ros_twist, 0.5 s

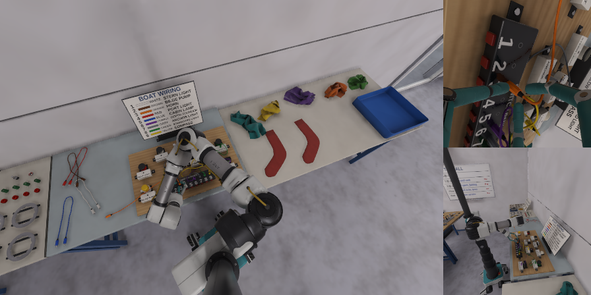R 423 -8 61, 65 -33 -69, 58 -37 73, 25, tips 0 -19 200, 15 11 200, -15 11 200. Base. Camera 32 -41 1104, 38 -27 -89, -59 -81 0

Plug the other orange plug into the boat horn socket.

twist: {linear: {x: -0.014, y: 0.008, z: 0.016}, angular: {x: 0.00, y: 0.00, z: 0.00}}
gripper: {position: 0.023}
thumb: {thumb_x: 0.000, thumb_y: 0.000, thumb_z: 0.000}
index: {index_x: 0.001, index_y: -0.003, index_z: 0.000}
middle: {middle_x: 0.000, middle_y: -0.002, middle_z: 0.000}
cmd_vel: {linear: {x: 0.000, y: 0.000}, angular: {z: 0.000}}
